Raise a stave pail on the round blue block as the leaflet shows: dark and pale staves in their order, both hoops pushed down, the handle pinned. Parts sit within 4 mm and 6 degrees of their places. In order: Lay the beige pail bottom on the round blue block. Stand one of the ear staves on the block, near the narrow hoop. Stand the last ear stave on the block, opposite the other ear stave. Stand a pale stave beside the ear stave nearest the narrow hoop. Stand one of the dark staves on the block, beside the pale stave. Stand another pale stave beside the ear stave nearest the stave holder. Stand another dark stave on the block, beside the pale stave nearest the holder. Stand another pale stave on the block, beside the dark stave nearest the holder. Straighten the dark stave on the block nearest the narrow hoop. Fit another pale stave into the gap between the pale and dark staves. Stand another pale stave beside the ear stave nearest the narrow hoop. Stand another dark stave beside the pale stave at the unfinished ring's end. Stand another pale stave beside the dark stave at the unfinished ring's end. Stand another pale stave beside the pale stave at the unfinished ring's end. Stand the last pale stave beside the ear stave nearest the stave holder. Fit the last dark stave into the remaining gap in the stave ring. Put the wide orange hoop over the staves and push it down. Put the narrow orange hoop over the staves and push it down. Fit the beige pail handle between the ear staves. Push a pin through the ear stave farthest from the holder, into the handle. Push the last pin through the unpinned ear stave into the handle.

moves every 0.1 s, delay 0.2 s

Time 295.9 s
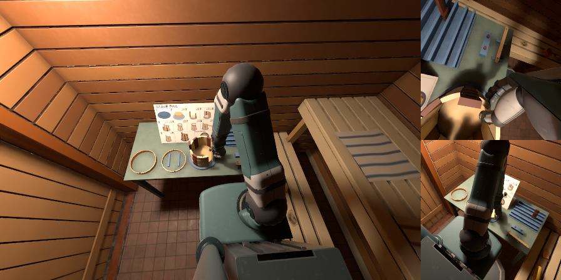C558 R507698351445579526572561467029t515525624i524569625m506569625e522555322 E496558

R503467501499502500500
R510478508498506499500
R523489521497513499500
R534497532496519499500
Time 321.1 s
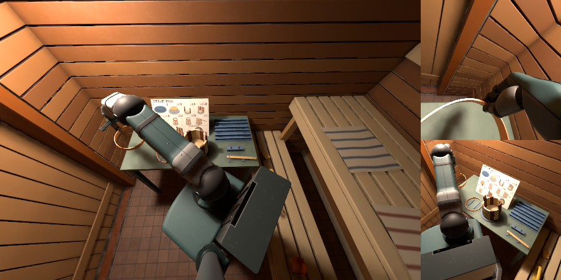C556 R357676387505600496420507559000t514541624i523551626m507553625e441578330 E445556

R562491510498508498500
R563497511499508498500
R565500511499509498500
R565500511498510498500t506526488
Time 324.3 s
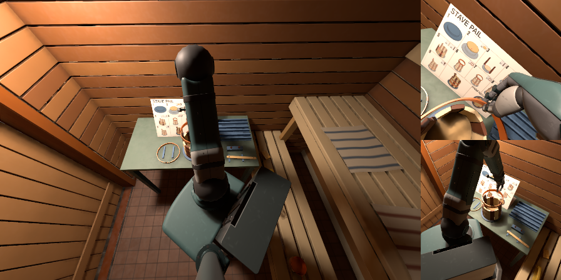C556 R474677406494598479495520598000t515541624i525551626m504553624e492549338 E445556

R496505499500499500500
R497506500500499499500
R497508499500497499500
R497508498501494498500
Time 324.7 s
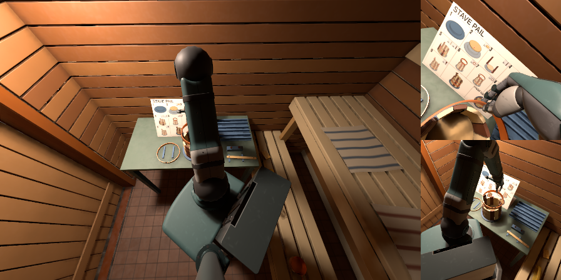C556 R472680406494598479493520598000t515541624i527550625m505554625e491551340 E445556

R494506498503491497500
R490506497503488496500
R489507496503487496500
R491508496503489496500t505527487i493489495m501489494
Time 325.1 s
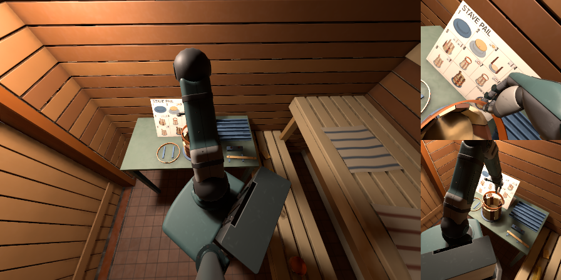C556 R471683406498598481486518597000t515541624i527549625m505554625e490552341 E445556

R494509497502493498500
R498510497
R500509497500499500500
R500508497
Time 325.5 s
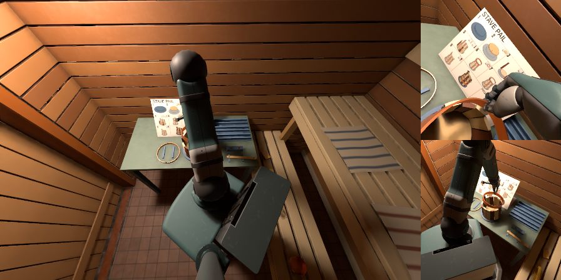C556 R467686404506599486472516595000t514542624i522551626m507554625e487554342 E445556

R500506500
R501505504
R501504506500501500500
R500504506
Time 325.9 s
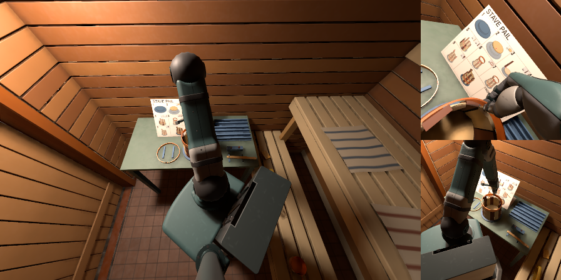C556 R467690403506599486471515594000t514542624i521552626m508554624e487556344 E445556

R500505504
R499506502
R498506500
R498506498
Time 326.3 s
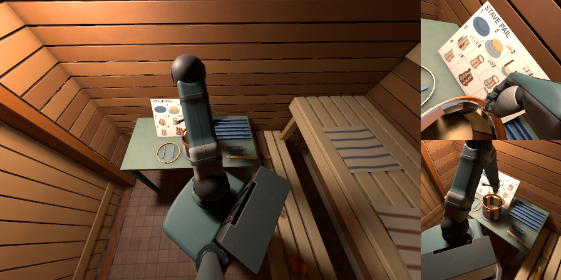C556 R467692406506599486472515595000t514542624i521552626m508553624e487559346 E445556

R500505496
R501504495
hold
R500501499
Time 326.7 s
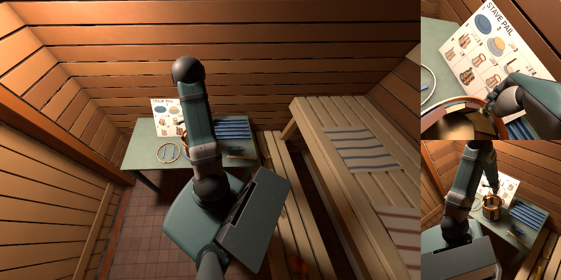C556 R467695405506599486471515595000t515542624i521552626m508553624e486560347 E445556

hold
hold
hold
hold
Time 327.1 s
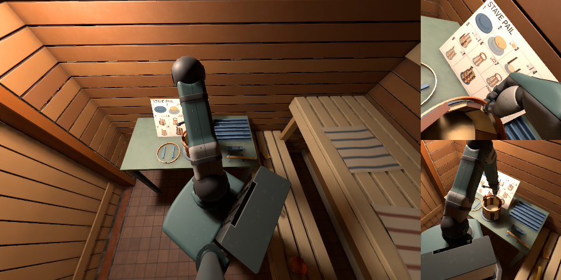C556 R467696404506599486472515595000t514541624i521552626m508553624e486560347 E445556

hold
R500500499
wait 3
Rt503514495i500492497m498494497
Rt501500500i500499500m500499500
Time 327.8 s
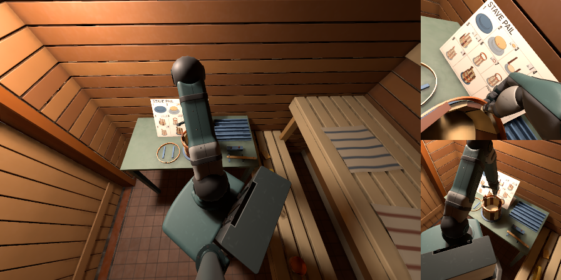C556 R467696404506599486472515595000t514541624i521552626m508553624e486560347 E445556

Rt500498500i499502500m500502500
Rt500497500i499504500m501505500
Rt500492499i500512500m501512500
Rt501490499i501512500m500509501
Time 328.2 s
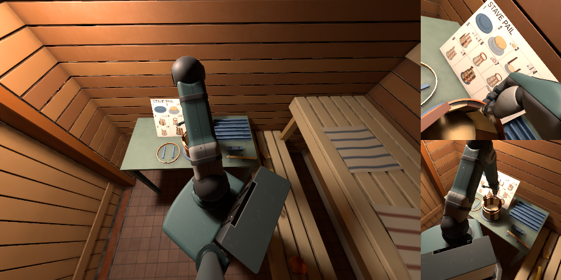C556 R467695404506599486472515595001t514538625i520553626m508554624e486560347 E445556

Rt501492500i502510500
Rt501496500i501503499
Rm499500500
Rt500501500i502499500
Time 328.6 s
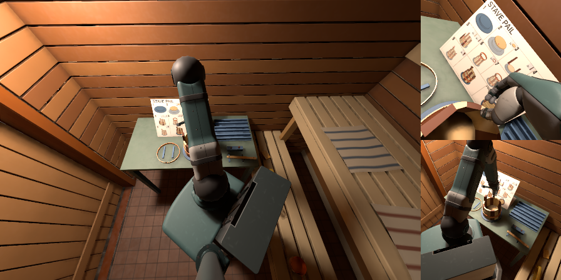C556 R467696404506599486472515595021t515529624i522565625m508564625e486560347 E445556

Rm499500500
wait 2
R501496499495500499500t500494500i500506500m500506500
R503492498488500497500t500482500i500518500m500518500
R504488496482501495500t500471500i500529500m500529500
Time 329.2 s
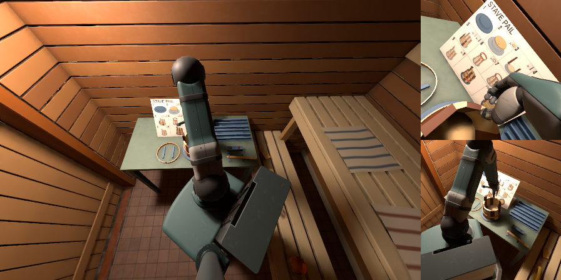C556 R467696404506599486472515595020t515530624i524564626m507564625e486560347 E445556

R505486495477502495500t500471500i500527500m500525501
R505487495476502494500i500518499m500518500
R505494494478501495500
R504513495486500497500
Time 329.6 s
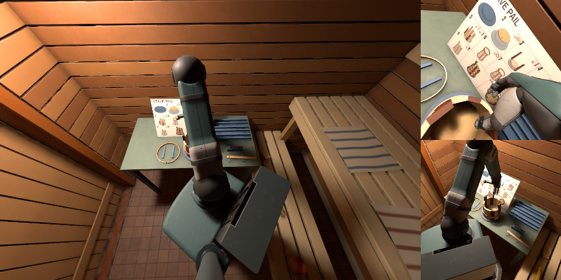C556 R469691402512592462475540588071t515504625i524591626m507590626e487560347 E445556

R502530496494500498500
R501535496
R501530496500500500500
R501522497500500500500
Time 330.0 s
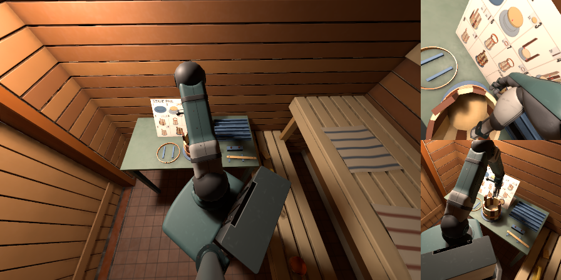C556 R471695398516580442478560577088t515495624i524598625m507598626e486568353 E445556

R500515499
R500511500
R500508500
R500504500
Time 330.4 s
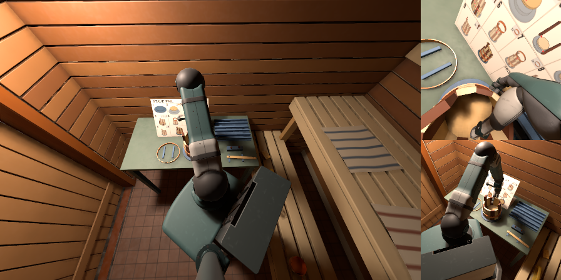C556 R471705397516580442479561577088t515495624i524598625m507598625e485574357 E445556

hold
Rm499501500
hold
R500499499
R500493501m500502500
R499485503
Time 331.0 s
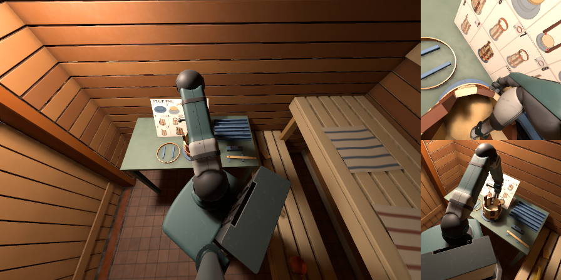C556 R471708398516580442478560577088t515495624i524598625m506598625e485576357 E445556

R499474503m501500500
R499464503t500506500i500493500m500494500
R497455502t500512500i500487500m500488500
R492453501501498500500i500488500m500488500
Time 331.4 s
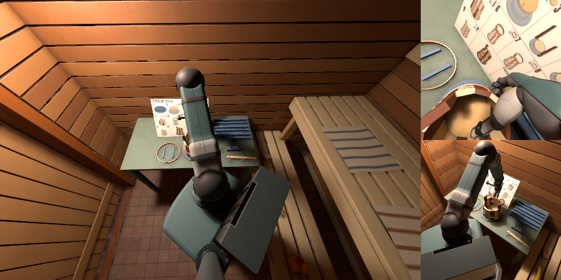C556 R471699398516580442478560577089t515495624i524598625m507599625e486569353 E445556

R473469497506494502500t500511500i500488500m500488500
R454489493511490503500t500511500i500488500m500488500
R445498492513488504500t500511500i500488500m500488500
R444499492513489505500t500510500i500489500m500488500
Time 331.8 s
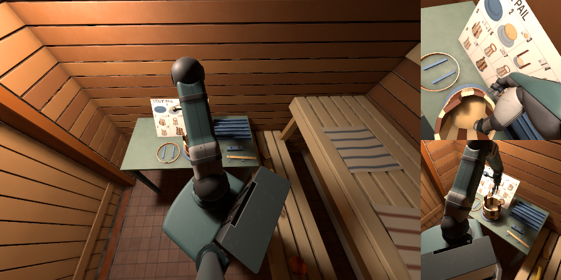C556 R465684398517583446474556579064t515507625i524585625m507586625e484560347 E445556

R444500491513489506500t500509500i500495500m500495500
R444501491513489507500t500503500i500496500m500495500
R444506491512490507500t500503500
R446513491511491508500
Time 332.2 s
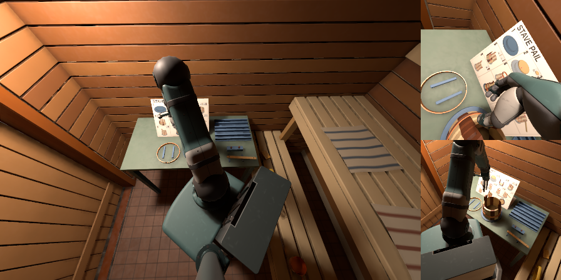C556 R442683396518592467456538582038t515519625i524571625m506573626e474557340 E445556

R450523492511492508500t500508498i499496499m500496498
R455534492510493508500t500503500i500499500m500498500
R464544493507494506500t500501500i500501500m500501500
R473551495505496505500m500502501
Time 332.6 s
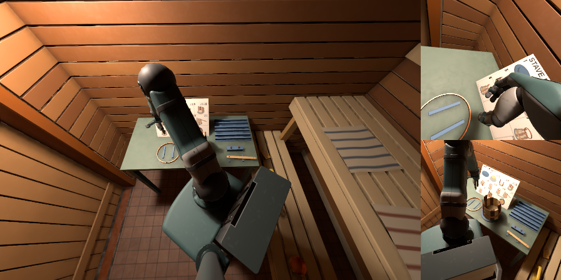C556 R419689393511598485442519579032t515523624i524569625m506570625e464561338 E445556

R484554497504498504500
R492551498
R497538499
R499524499
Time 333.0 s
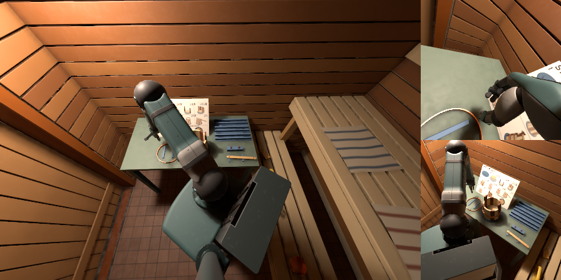C556 R407712391505600494435508576031t515524624i524570625m506570625e452582344 E445556

R500512500
hold
hold
hold
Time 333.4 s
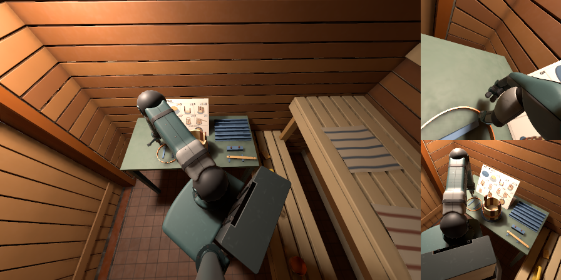C556 R406721391505600494435507576031t515524624i524570625m506570625e450588345 E445556

R500507500t500503500i500499500m500498500
R500515500t501511498i499495499m500495498
R500519500t500504499i500498500m500498499
R500519500t501512497i499494499m500494498
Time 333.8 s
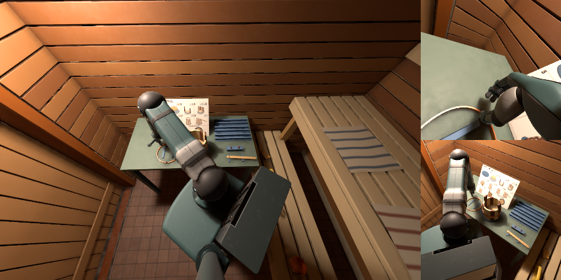C556 R406724391504600494435507576029t515525624i524570625m506569625e450589346 E445556

R500516500t499500500i500501500m500500501
R500514500t500507498i500497499m500497499
R500508500t499493502i501503501m500502501
Rt500501500i500499500m500499500
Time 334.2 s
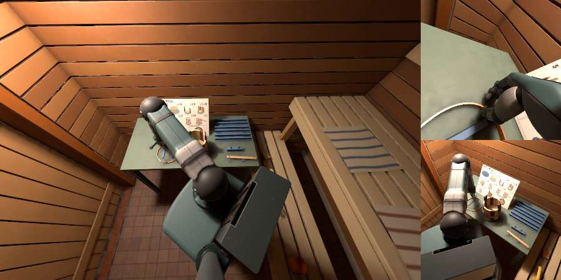C556 R406732391504600494435507576017t515533623i523566624m506565624e449597347 E445556

Rt500501500i500498500m500499500
Rt500502501i500496500m500497501
Rm500497501
Ri500497501m500497501
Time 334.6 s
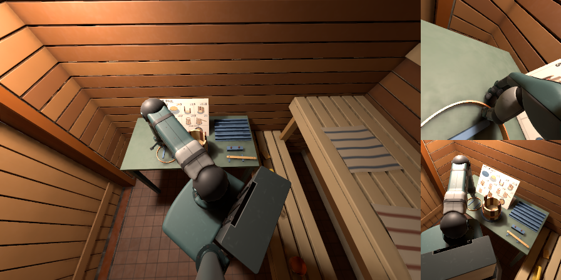C556 R406733391504600494435507576015t515534623i523564625m506564624e449598347 E445556

Rt500503500i500497500m500495500
Rt500504500i500496500m500495500
Rt500504500i500495500m500495500
Rt500504500i500496500m500495500
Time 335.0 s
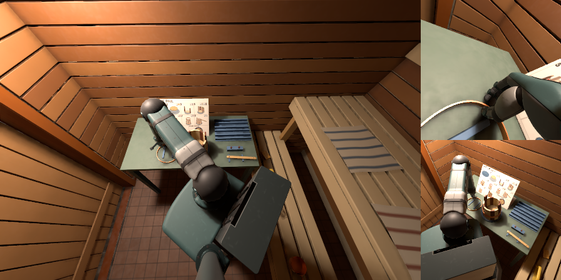C556 R406733391504600494435507576011t515535624i524561625m506560625e449598347 E445556

Rt500504500i500495500m500495500
Rt500504500i500495500m500495500
Rt500499500i500495500m500499500
Rt500501500i500498500m500498499
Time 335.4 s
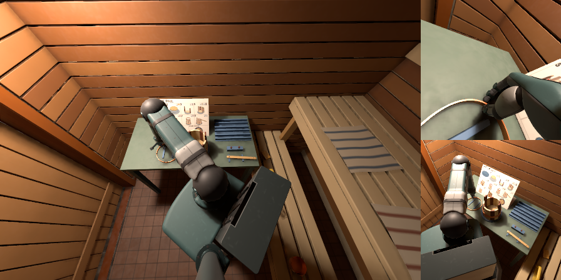C556 R406733391504600494435507576002t515538624i524556625m507554626e449598347 E445556

Rt501511496i499497498m499494497
Rt502521492i498493496m499490495
Rt503526488i497490495m499487493
Rt503524489
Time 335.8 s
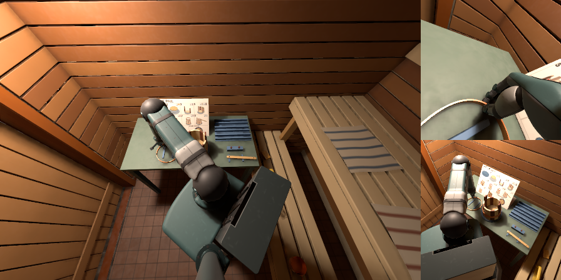C556 R406733391504600494435507576000t515540624i523552625m506553625e449598347 E445556

Ri498489495
hold
hold
R500492500
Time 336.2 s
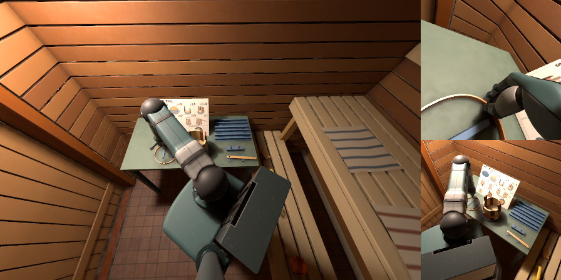C556 R406733391504600495435507576000t516541624i523552624m509552625e449598347 E445556

R500482500
R500474500
R500469500
R500459500
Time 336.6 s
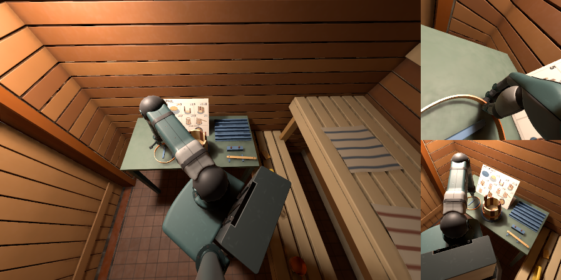C556 R406728391504600495435507576000t516541624i524552624m509552625e449594347 E445556

R500449500
R500442500
R501438500
R505437501
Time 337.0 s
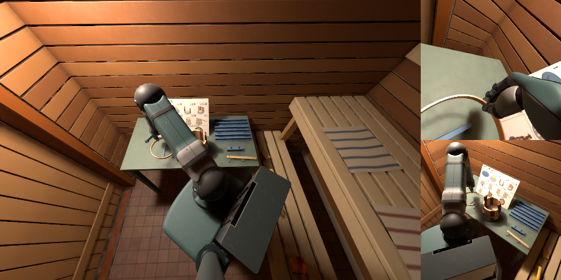C556 R406708391504600495435506576000t516541624i524552624m509552625e453579343 E445556

R513440503500502499500
R527447506499505500500i497491496
R540456508499508500500
R551471511499511500500
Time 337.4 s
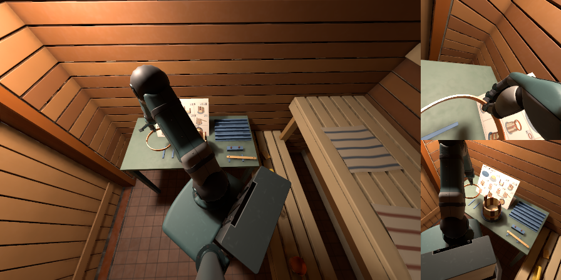C556 R410682392504600495437506577000t516541624i524552624m509552625e462560334 E445556

R559485513499513500500
R563494514499514500500
R564499514499514500500
R565500514499514500500
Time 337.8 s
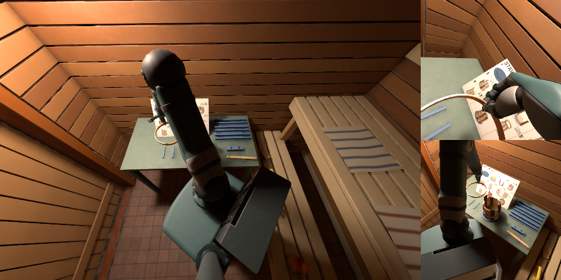C556 R436671397502600494454506588000t516541624i523552624m509552625e478547329 E445556

R565500514499515500500
R561501513499514500500
R553502511499512500500m496488493
R537505508500508499500
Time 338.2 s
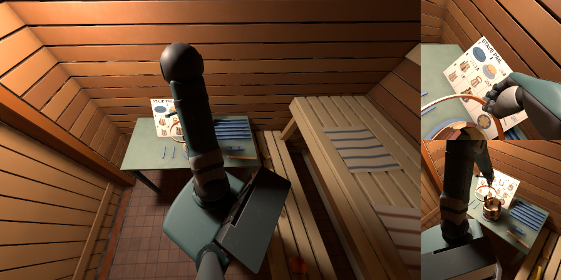C556 R459671402500600493471507596000t516541624i523552624m509552625e486545330 E445556

R521509505500504499500
R510508503m501490495
hold
hold
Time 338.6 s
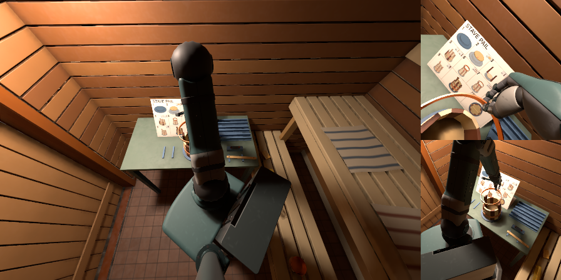C556 R471673405499600492481508598000t516541624i523553625m503551624e492546332 E445556

hold
R505503501500504501500
R510507501499507502500
R512509501499507502500
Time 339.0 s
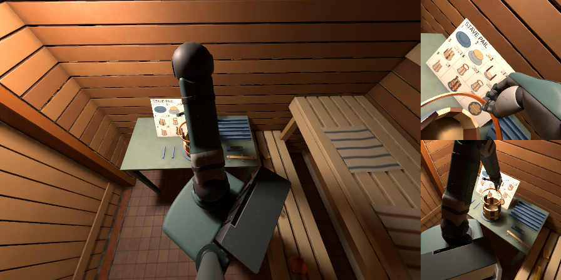C556 R472674405499600492482508598000t517541624i524553625m507551625e492546333 E445556

R512510501499506502500
R508509500499504501500
R504507501500502500500
R501507501
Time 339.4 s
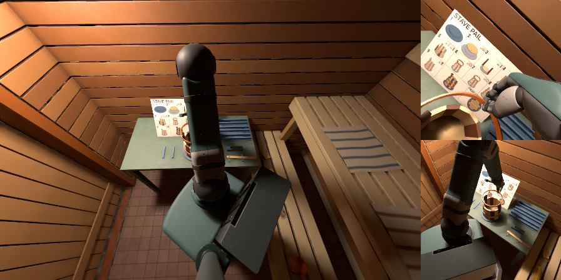C556 R477678405495599491491509599000t517541624i524553625m507551625e494548336 E445556

R499507500500500500500
R497506500500499500500
R496506500
R496507499500499500500t500524489
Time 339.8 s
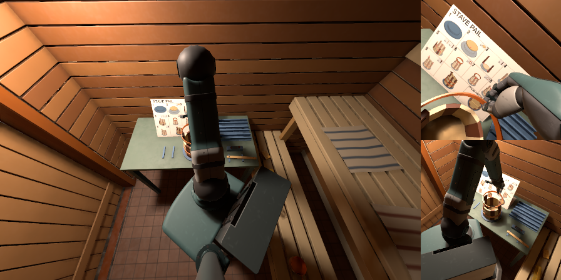C556 R477681405495599491492508599000t517541624i524553625m507551625e493550338 E445556

R497508499501497499500
R495508499502494497500
R491508499503491496500
R490508499504490495500
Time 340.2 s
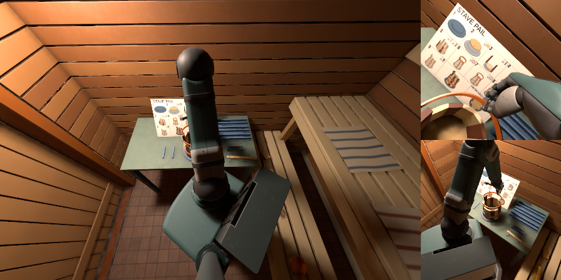C556 R475684405496600492488507599000t517541624i524553625m507551625e492552340 E445556

R492509498503491496500
R496509497502495498500
R499509497501498499500
R500508497
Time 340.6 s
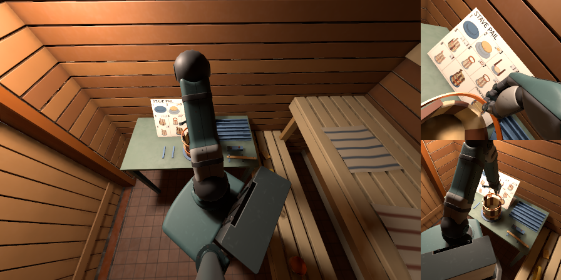C556 R472689405503600497475503597000t517541624i524553625m507551625e490555343 E445556

R500507498
R500507501
R500506503
R500505505
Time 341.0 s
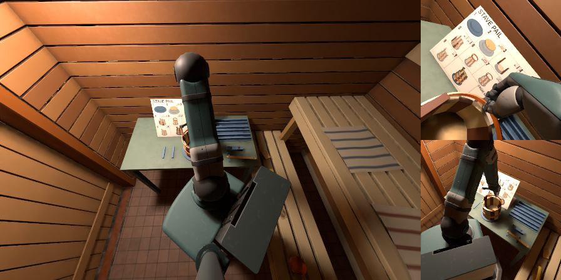C556 R472692404503600498474503597000t517541624i524553625m507551625e489557345 E445556

R500505504t499523489
R500506502
R500505501
R500503501
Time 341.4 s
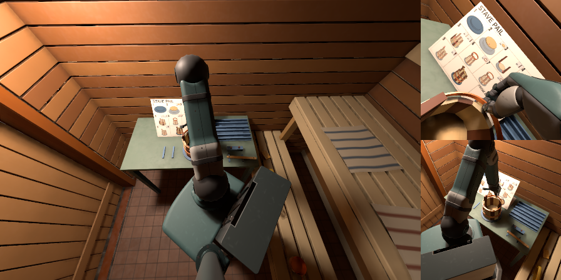C556 R472694406504600497474503597000t516541624i524553625m507551625e489559347 E445556

Rt498517493i499493498m498494497
Rt498516494
Rm499494497
Rt498513495i498494498m500495498
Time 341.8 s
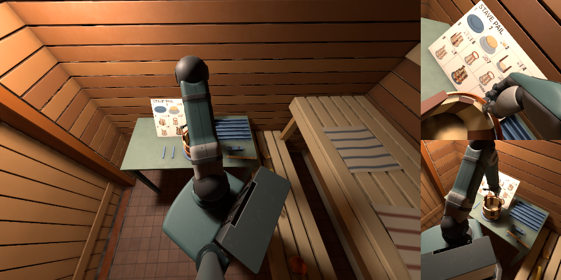C556 R472695406504600497475503597000t516541624i524553625m506551625e489560348 E445556

Rt500505498i499498499m500498499
Rt500499500i500501500m500501500
Rt500497500i500504500m500503500
Rt500495500i500506500m500505500
Rt499489500i500511500m500512500
Rt499487500i500508500m500510500
